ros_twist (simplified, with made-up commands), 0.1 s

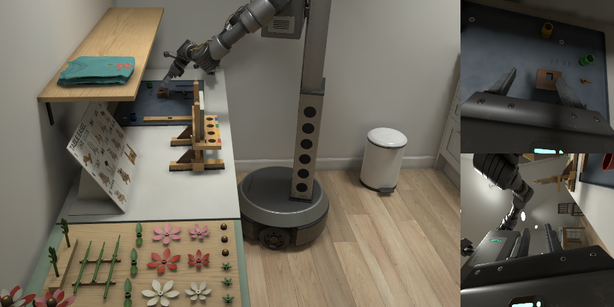R 420 -75 929, -31 92 24, 4 26 -96, 31. L 640 84 880, 63 14 -77, 20 -98 -2, 82. Base. Camera -139 2141 1734, 17 -84 -51, -98 -21 1

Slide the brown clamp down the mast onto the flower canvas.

right_twist: {linear: {x: 0.000, y: 0.000, z: 0.000}, angular: {x: 0.00, y: 0.00, z: 0.00}}
right_gripper: {position: 0.031}
left_twist: {linear: {x: 0.042, y: -0.093, z: -0.040}, angular: {x: -0.04, y: -0.02, z: 0.13}}
left_gripper: {position: 0.082}
cmd_vel: {linear: {x: 0.000, y: 0.000}, angular: {z: 0.00}}
